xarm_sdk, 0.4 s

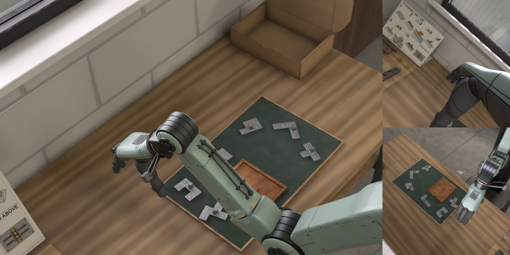R 711 83 269, 0 0 -100, 100 0 0, 115, tips 19 -13 148, 27 125 149, 5 126 150, -16 126 145. Base. Camera 6 709 1479, 43 -51 -74, -80 -60 -5
arm.set_servo_cartesian([711.2, 83.1, 268.9, -180.0, 0.1, 90.0])
arm.set_gripper_position(850)
arm.move_thumb(19.4, -12.8, 147.5)
arm.move_index(27.3, 125.1, 149.1)
arm.move_middle(5.2, 125.7, 149.9)
arm.move_ring(-16.2, 126.1, 145.5)
base.move(0.0, 0.0, 0.0)

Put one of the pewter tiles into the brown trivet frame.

arm.set_servo_cartesian([709.8, 82.8, 270.0, -180.0, 0.0, 90.0])
arm.move_thumb(19.3, -12.8, 147.6)
base.move(49.7, -3.1, -7.3)
